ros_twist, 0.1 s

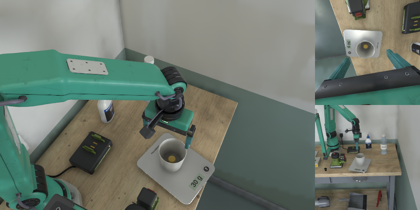R 283 -239 207, 0 0 -100, -5 100 0, 108. Camera -53 -377 828, 54 27 -80, 45 -89 0

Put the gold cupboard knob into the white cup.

twist: {linear: {x: 0.002, y: 0.009, z: 0.005}, angular: {x: 0.00, y: 0.00, z: 0.00}}
gripper: {position: 0.110}
